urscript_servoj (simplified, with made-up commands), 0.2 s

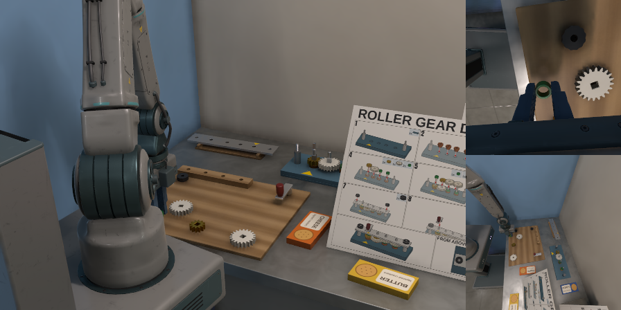R joints -39 27 -6 144 16 10 100, 311 163 46, 0 0 -100, 99 13 0, 20. Torso joints 596. Base. Camera -539 -693 765, 72 54 -44, 58 -81 -5
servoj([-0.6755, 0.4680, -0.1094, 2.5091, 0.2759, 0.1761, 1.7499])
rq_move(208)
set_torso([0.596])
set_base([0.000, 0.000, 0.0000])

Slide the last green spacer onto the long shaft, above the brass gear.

servoj([-0.6339, 0.4224, -0.1700, 2.4395, 0.2286, 0.2963, 1.7045])
rq_move(232)
set_base([0.000, 0.000, -0.0002])
